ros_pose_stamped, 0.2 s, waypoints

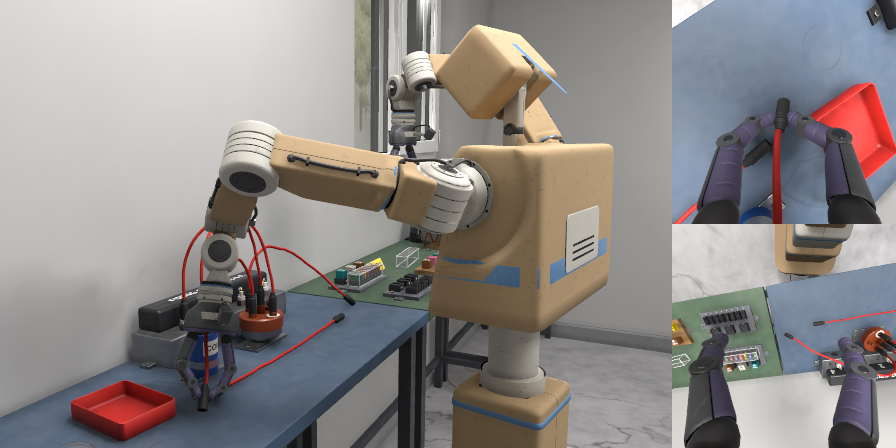R 375 -164 341, 0 0 -100, 0 100 0, 126, tips 0 -74 146, 0 74 147. L 335 514 39, -18 35 -92, 40 88 26, 9, tips 0 10 145, 0 -15 146. Base. Camera -434 1111 465, 62 -77 -15, -78 -63 0
right_pose: {position: {x: 0.3748, y: -0.1644, z: 0.3411}, orientation: {x: 0.000, y: -1.000, z: 0.000, w: 0.001}}
right_gripper: {position: 0.1261}
right_thumb: {thumb_x: 0.0000, thumb_y: -0.0744, thumb_z: 0.1461}
right_index: {index_x: 0.0000, index_y: 0.0736, index_z: 0.1467}
left_pose: {position: {x: 0.3345, y: 0.5142, z: 0.0389}, orientation: {x: -0.189, y: -0.961, z: -0.159, w: 0.125}}
left_gripper: {position: 0.0090}
left_thumb: {thumb_x: 0.0000, thumb_y: 0.0104, thumb_z: 0.1446}
left_index: {index_x: 0.0000, index_y: -0.0152, index_z: 0.1456}
base: {forward: 0.0000, left: 0.0000, turn_left: 0.000}

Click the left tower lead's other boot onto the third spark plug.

right_pose: {position: {x: 0.3744, y: -0.1640, z: 0.3412}, orientation: {x: 0.000, y: -1.000, z: 0.000, w: 0.000}}
left_pose: {position: {x: 0.3329, y: 0.4255, z: 0.0648}, orientation: {x: -0.174, y: -0.981, z: -0.055, w: 0.059}}
left_gripper: {position: 0.0000}
left_thumb: {thumb_x: 0.0000, thumb_y: -0.0297, thumb_z: 0.1122}
left_index: {index_x: 0.0000, index_y: 0.0398, index_z: 0.0933}
